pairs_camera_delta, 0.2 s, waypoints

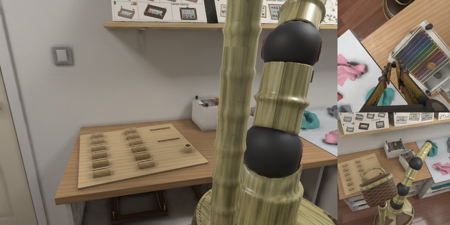R 568 -20 1015, -1 95 32, -95 -11 30, 13. Base. Camera 487, 0 -95 -32

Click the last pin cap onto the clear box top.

position x=+0 y=+5 z=+2 grip=-13 | base forward=+0 left=+0 turn_left=+0.0
